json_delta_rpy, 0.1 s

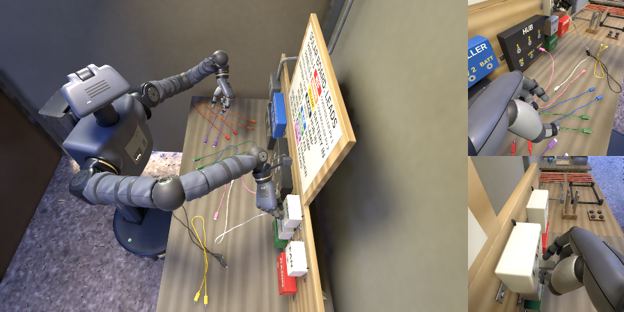R 724 -147 273, 59 -2 -81, -3 -100 0, 6, tips 11 36 122, 16 68 125, 6 45 63, -10 43 56, -22 42 50. L 387 289 272, -29 -49 -82, -87 50 1, 24, tips 15 -20 125, 16 -74 126, 6 -44 74, -10 -41 66, -21 -39 60. Base. Camera 584 -521 1116, -7 56 -83, 98 20 5

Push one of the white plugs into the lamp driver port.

{"right": {"grip": 0.24, "thumb": {"thumb_x": 0.5, "thumb_y": -1.3, "thumb_z": 0.2}, "index": {"index_x": 0.1, "index_y": -1.8, "index_z": -0.2}, "middle": {"middle_x": 0.0, "middle_y": -0.7, "middle_z": 1.9}, "ring": {"ring_x": 0.0, "ring_y": -0.7, "ring_z": 1.7}, "little": {"little_x": 0.5, "little_y": -0.6, "little_z": 3.1}}}
